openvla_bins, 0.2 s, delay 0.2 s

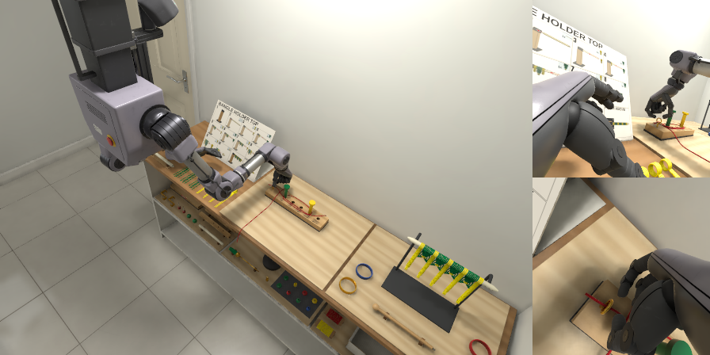R 53 42 1623, -26 87 43, 49 -27 83, 12, tips 15 28 108, 23 65 109, 5 44 74, -11 40 66, -27 38 60. L -287 -75 1671, 70 70 -14, -71 69 -10, 96, tips 15 12 123, 26 -105 124, 5 -106 125, -16 -106 122, -40 -102 103. Base. Camera 2012, 7 -72 -69

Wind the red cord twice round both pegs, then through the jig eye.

120 124 128 128 134 133 42 128 128 128 128 129 128 128 128 128 128 128 128 128 128 128 128 128 128 128 128 128 255 128 128 128 128 128 128 128 128 128 128 128 128 128 128 128 128 128 128
